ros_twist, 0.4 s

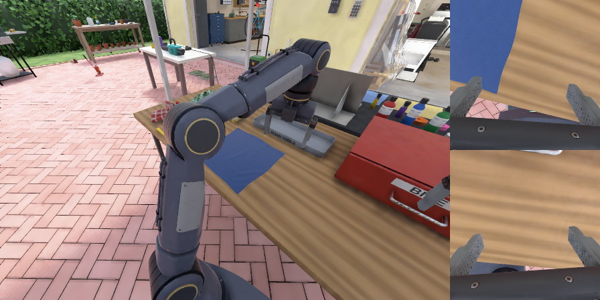R 445 -263 201, 0 0 -100, 0 -100 0, 110. L 498 129 213, 0 0 -100, 0 -100 0, 110. Base. Head 34 41. Camera 42 46 528, 62 42 -66, 56 -83 0

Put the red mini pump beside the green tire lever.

right_twist: {linear: {x: 0.000, y: 0.003, z: 0.001}, angular: {x: 0.00, y: 0.00, z: 0.00}}
right_gripper: {position: 0.110}
left_twist: {linear: {x: 0.000, y: 0.003, z: 0.000}, angular: {x: 0.00, y: 0.00, z: 0.00}}
left_gripper: {position: 0.110}
cmd_vel: {linear: {x: 0.039, y: 0.293}, angular: {z: -0.088}}
head: {pan: 0.00, tilt: 0.00}
